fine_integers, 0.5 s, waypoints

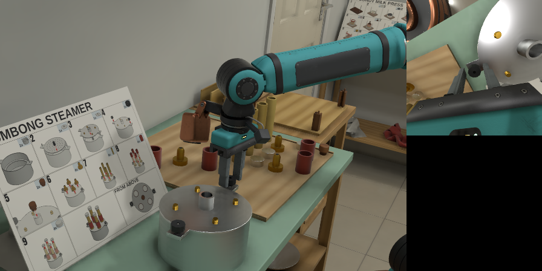R 461 427 944, 0 0 -100, 16 99 0, 40. Camera -23 1442 1514, 45 -81 -39, -86 -51 7
46107,42669,94439,-2491,-31278,38,4001

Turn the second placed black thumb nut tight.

46145,42699,94444,15448,-27306,-24,4001
